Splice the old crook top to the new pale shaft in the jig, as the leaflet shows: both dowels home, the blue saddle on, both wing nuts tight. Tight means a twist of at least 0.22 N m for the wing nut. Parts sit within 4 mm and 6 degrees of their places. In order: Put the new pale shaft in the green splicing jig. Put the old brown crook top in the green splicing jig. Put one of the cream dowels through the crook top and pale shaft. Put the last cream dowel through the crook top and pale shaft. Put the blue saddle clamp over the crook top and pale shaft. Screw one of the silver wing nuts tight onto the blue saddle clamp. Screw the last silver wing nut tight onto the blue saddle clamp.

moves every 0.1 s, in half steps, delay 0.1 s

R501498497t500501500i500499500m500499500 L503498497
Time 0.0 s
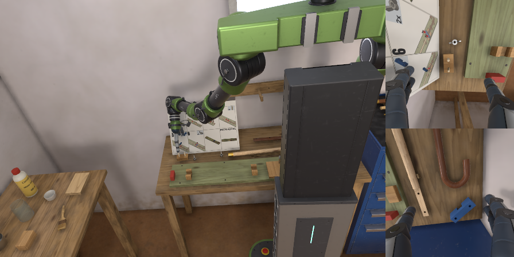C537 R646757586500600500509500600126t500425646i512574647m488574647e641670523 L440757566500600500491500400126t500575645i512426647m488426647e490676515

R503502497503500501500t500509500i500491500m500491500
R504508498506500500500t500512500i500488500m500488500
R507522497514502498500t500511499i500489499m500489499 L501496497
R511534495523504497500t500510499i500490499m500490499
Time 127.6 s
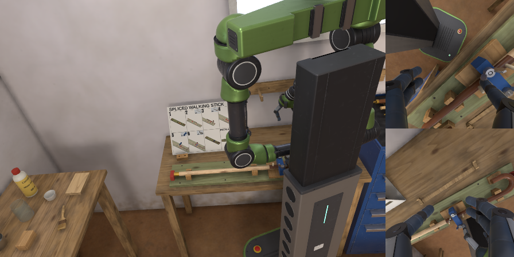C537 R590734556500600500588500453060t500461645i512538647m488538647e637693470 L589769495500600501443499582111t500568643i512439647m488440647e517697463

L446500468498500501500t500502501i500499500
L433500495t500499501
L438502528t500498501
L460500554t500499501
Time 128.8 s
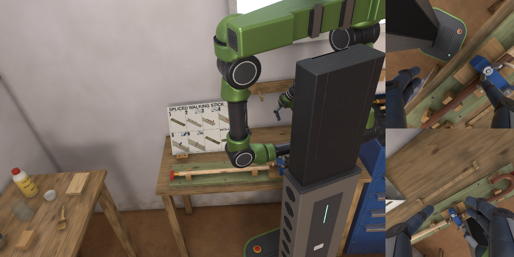C537 R590734557500600500588500453060t500461645i512538647m488538647e637693470 L590770496500600501442499582112t500567645i512437646m488438647e517697463

L448502459t500496501
L434502486t500496501
L438502522
L455500547t500501500
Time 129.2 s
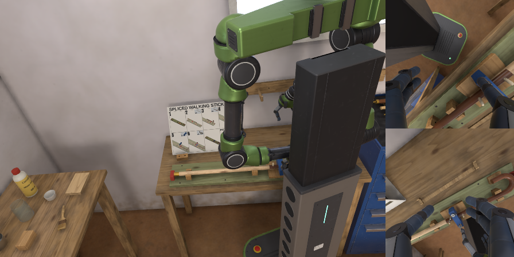C537 R590734556500600500588500453060t500461645i512538647m488538647e637693470 L582770490500600501443499582106t500561646i512437646m488438647e510697462

L487500562
L519500561t500504499
L550500542t500505499
L563500517t500505499
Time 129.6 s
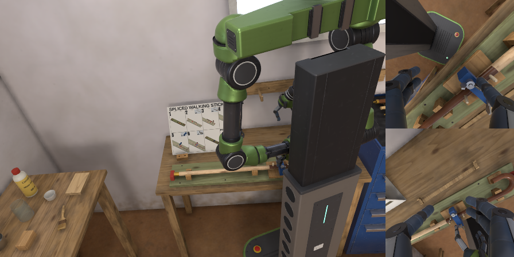C537 R590734556500600500588500453060t500461645i512538647m488538647e637693470 L580770500500600500442500582107t500561646i512437646m488438647e508697460

L562498483t500504499
L548498454
L517500437t500499500
L486500434
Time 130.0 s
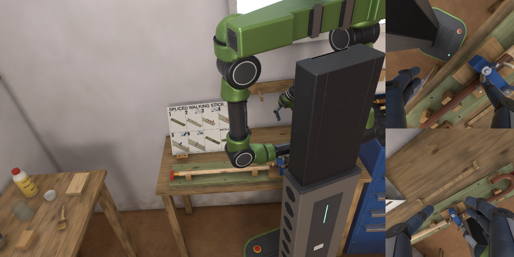C537 R590734557500600500588500453060t500461645i512538647m488538647e637693470 L589770497500600501442499582114t500568644i512437646m488438647e517697463

L454500452t500496501
L436500477t500496501
L434502512t500497501
L448502541t500499500
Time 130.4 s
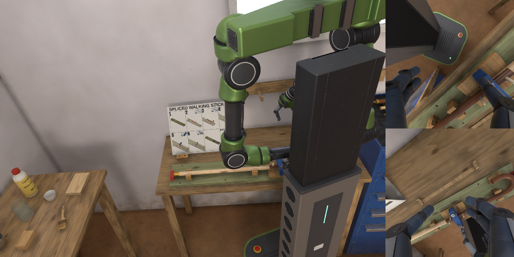C537 R590734556500600500588500453060t500461645i512538647m488538647e637693470 L582770490500600501443499582108t500563646i512437646m488438647e511697462

L477500559
L509500563t500503499
L542500550
L560500525t500504499
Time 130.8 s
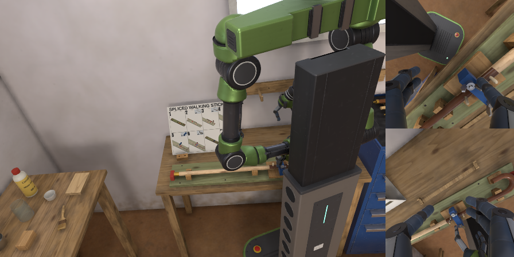C537 R590734556500600500588500453060t500461645i512538647m488538647e637693470 L579770499500600500442500582107t500561646i512437646m488438647e508696460

L565498490
L556498462t500502500
L526500442
L494500433t500498501
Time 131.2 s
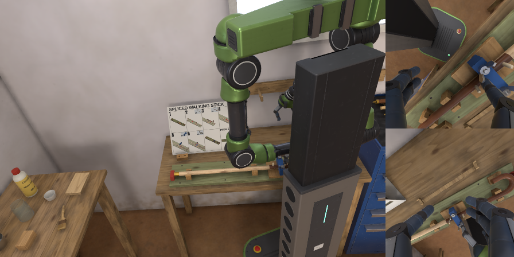C537 R590734557500600500588500453060t500461645i512538647m488538647e637693470 L589770498500600501442499582113t500567645i512437646m488438647e517697463

L460500445
L439500469t500495501
L434502504t500496501
L442502533
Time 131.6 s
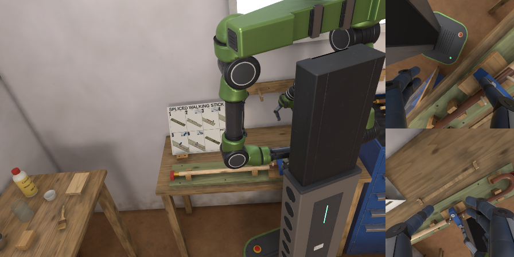C537 R590734556500600500588500453060t500461645i512538647m488538647e637693470 L583770490500600501443499582109t500563646i512437646m488438647e511697463

L471500549
L498500553t500503499
L522500543
L528500530t500504499
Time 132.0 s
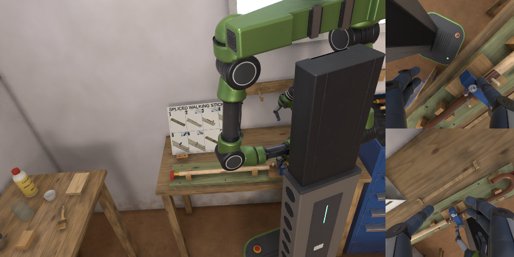C537 R590734556500600500588500453060t500461645i512538647m488538647e637693470 L579770498500600500442500582107t500561646i512437646m488438647e507696460

L521498515t500504499
hold
hold
L502500499t500501500
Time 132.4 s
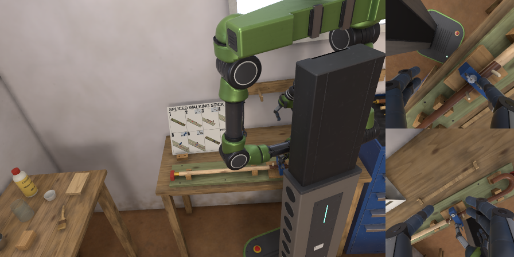C537 R590734556500600500588500453060t500461645i512538647m488538647e637693470 L582770500500600500442500582111t500565645i512437646m488438647e511697461

hold
hold
L504500498t500499500
L508500499
L513498499t500498500
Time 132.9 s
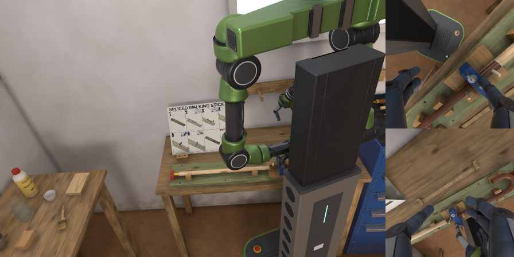C537 R590734556500600500588500453060t500461645i512538647m488538647e637693470 L582770500500600500442500582112t500566645i512437646m488438647e512697461

L514498498t500498501
L514498496t500498501
L514500496t500498501
L513500495t500497501
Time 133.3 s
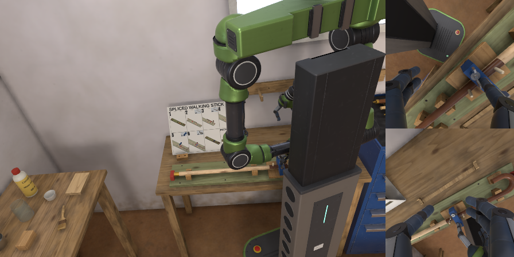C537 R590734557500600500588500453060t500461645i512538647m488538647e637693470 L584770500500600500442500582111t500566645i512437646m488438647e513697462

L514500492
L513500490t500496501
L513500490
L512500488t500494501
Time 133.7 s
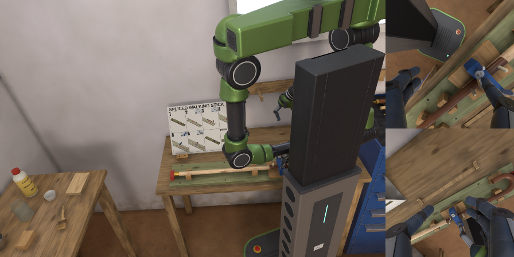C537 R590734557500600500588500453060t500461645i512538647m488538647e637693470 L586770500500600501442499581112t500567645i512437646m488438647e515697462

L514498486
L513498484t500492501
L513498484t500490502
L510498483t500488503
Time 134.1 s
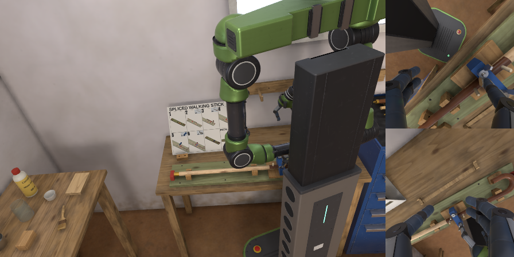C537 R590734557500600500588500453060t500461645i512538647m488538647e637693470 L587771498500600500442499581116t500570644i512437646m488438647e516697463

L509498481t500486503
L508498477t500484504
L505498476t500482504
L503498475t500479505
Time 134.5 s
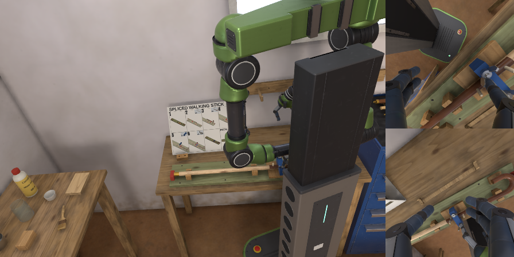C537 R590734557500600500588500453060t500461645i512538647m488538647e637693470 L588771497500600500442500582118t500573643i512437646m488438647e516697463

L502498473t500476505
L501500497t500474506
Lt500471506
Lt500470506
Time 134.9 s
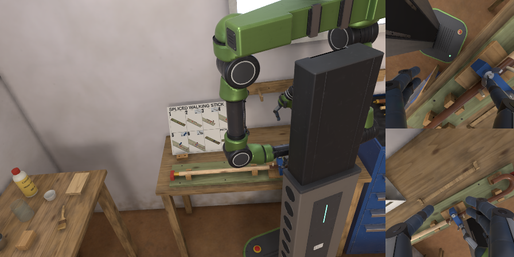C537 R590734557500600500588500453060t500461645i512538647m488538647e637693469 L588771496500600500444500583119t500574642i512437646m488438647e515697463

L504500490t500473504
Lt500472504
Lt500472504
Lt500471504
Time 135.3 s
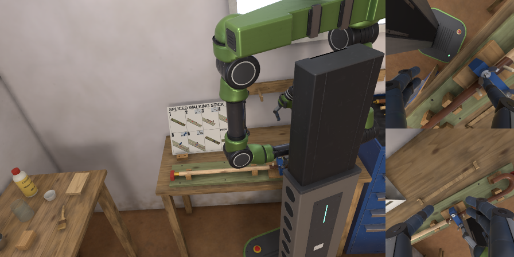C537 R590734557500600500588500453060t500461645i512538647m488538647e637693469 L587770497500600501443499582114t500568644i512437646m488438647e516697463

L504500488
L501498491t500471504
L498494494
L495490498t500472503
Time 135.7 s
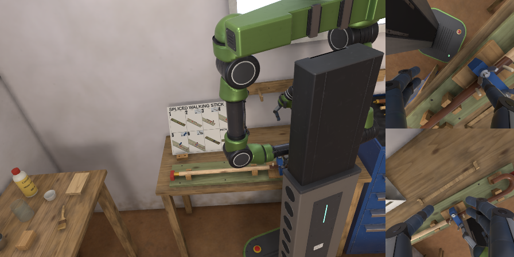C537 R590734557500600500588500453060t500461645i512538647m488538647e637693469 L587770498500600501443499582111t500565645i512437646m488438647e515697463

L493478499
L488464498
L484444494500498500500t500479501
L474430485500498500500t500483501
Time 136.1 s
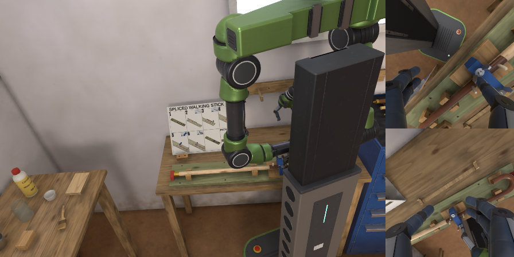C537 R590734557500600500588500453060t500461645i512538647m488538647e637693469 L586768499501600500444500583102t500557647i512437646m488438647e514697462

L460420478t500494500
L448416474497498499500t500517498
L445422471t500521497
L450432469498500501500t500517497
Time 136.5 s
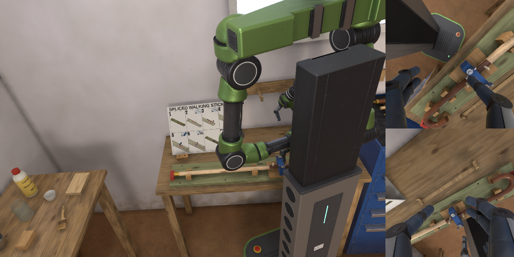C537 R590734556500600500588500453060t500461645i512538647m488538647e637693470 L580754496501600500443501582092t500547648i512437646m488438647e506696460

L464450472502500504500
L479466476503500503500
L491482484503500503500t500502500
hold
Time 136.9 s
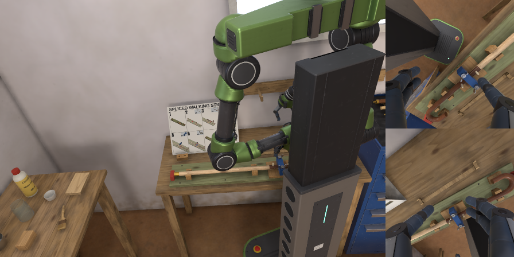C537 R590734557500600500588500453060t500461645i512538647m488538647e637693470 L573744491501600500443501582109t500563645i512437646m488438647e499695460

hold
hold
hold
hold
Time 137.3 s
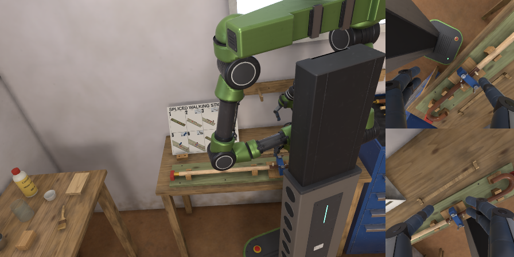C537 R590734556500600500588500453060t500461645i512538647m488538647e637693470 L573743490500600501443499582110t500564645i512437646m488438647e499695460

hold
hold
hold
hold
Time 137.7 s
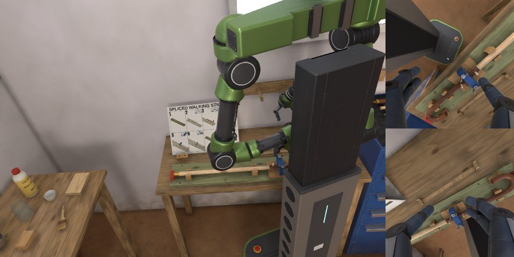C537 R590734556500600500588500453060t500461645i512538647m488538647e637693470 L573744490500600501443499582110t500564645i512437646m488438647e499695460

hold
hold
hold
hold
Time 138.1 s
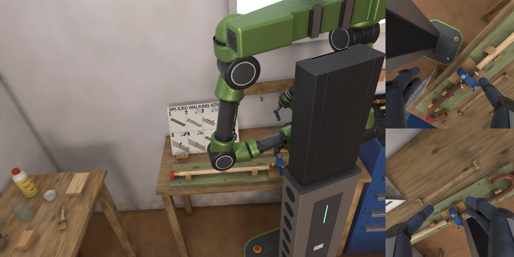C537 R590734556500600500588500453060t500461645i512538647m488538647e637693470 L573744490500600501443499582110t500564645i512437646m488438647e499695460

done
